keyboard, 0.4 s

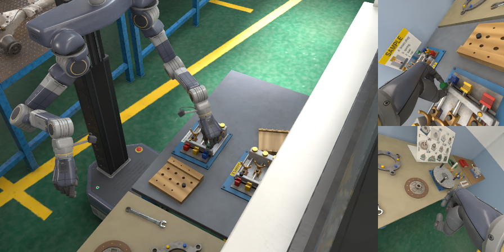R -425 1137 806, 0 100 0, 9 0 -100, 10, tips 18 29 106, 18 65 108, 6 43 74, -10 40 66, -21 39 59. L 69 1287 1154, 1 100 1, -49 0 87, 7, tips 18 -31 124, 16 -61 125, 7 -45 63, -10 -43 56, -22 -41 51. Base. Camera 1358, -1 71 70, 100 2 0

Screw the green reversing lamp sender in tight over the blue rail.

L> a2 r4 w2 k1 e1 j1 x1 thumb 1 19 6 index -3 -18 6
